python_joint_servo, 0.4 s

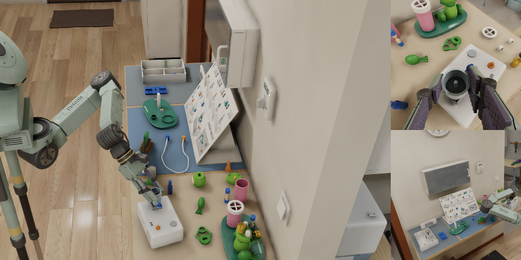R joints -40 109 68 134 100 69 -62, 612 -281 137, 52 -46 -72, -67 -74 -1, 39. Torso joints 588. Base. Camera 423 -1437 1333, 21 76 -62, 97 -24 4
arm.servo_j([-0.702, 1.898, 1.183, 2.342, 1.744, 1.201, -1.091])
arm.gripper.move(0.039)
torso.move(0.588)
base.move(0.000, 0.000, 0.000)

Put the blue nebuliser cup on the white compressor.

arm.servo_j([-0.703, 1.890, 1.208, 2.362, 1.778, 1.193, -1.113])
arm.gripper.move(0.036)
